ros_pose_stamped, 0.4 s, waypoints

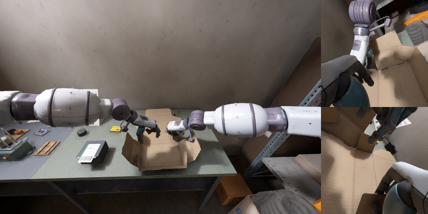R 739 -94 51, 29 -6 -95, 42 91 7, 0, tips 22 46 131, 27 68 138, 9 55 79. L 646 64 128, 0 -3 -100, -38 92 -2, 52, tips 23 -9 153, 22 -107 155, 8 -54 93. Base. Head 0 33. Camera 213 0 622, 84 0 -54, 0 -100 0
right_pose: {position: {x: 0.7392, y: -0.0938, z: 0.0506}, orientation: {x: 0.217, y: 0.964, z: 0.002, w: 0.151}}
right_gripper: {position: 0.0000}
right_thumb: {thumb_x: 0.0217, thumb_y: 0.0463, thumb_z: 0.1313}
right_index: {index_x: 0.0272, index_y: 0.0675, index_z: 0.1379}
right_middle: {middle_x: 0.0090, middle_y: 0.0554, middle_z: 0.0789}
left_pose: {position: {x: 0.6464, y: 0.0636, z: 0.1278}, orientation: {x: 0.195, y: -0.981, z: 0.014, w: 0.004}}
left_gripper: {position: 0.0515}
left_thumb: {thumb_x: 0.0228, thumb_y: -0.0087, thumb_z: 0.1533}
left_index: {index_x: 0.0217, index_y: -0.1070, index_z: 0.1546}
left_middle: {middle_x: 0.0085, middle_y: -0.0543, middle_z: 0.0926}
base: {forward: 0.0000, left: 0.0000, turn_left: 0.000}
head: {pan: -0.001, tilt: 0.575}

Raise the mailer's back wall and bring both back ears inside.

right_pose: {position: {x: 0.7392, y: -0.0944, z: 0.0468}, orientation: {x: 0.218, y: 0.964, z: 0.004, w: 0.153}}
right_thumb: {thumb_x: 0.0259, thumb_y: 0.0558, thumb_z: 0.1282}
right_index: {index_x: 0.0303, index_y: 0.0528, index_z: 0.1288}
right_middle: {middle_x: 0.0090, middle_y: 0.0553, middle_z: 0.0790}
left_pose: {position: {x: 0.6047, y: 0.0406, z: 0.0987}, orientation: {x: 0.321, y: -0.947, z: -0.004, w: 0.003}}
left_thumb: {thumb_x: 0.0218, thumb_y: -0.0086, thumb_z: 0.1533}
left_middle: {middle_x: 0.0085, middle_y: -0.0543, middle_z: 0.0921}
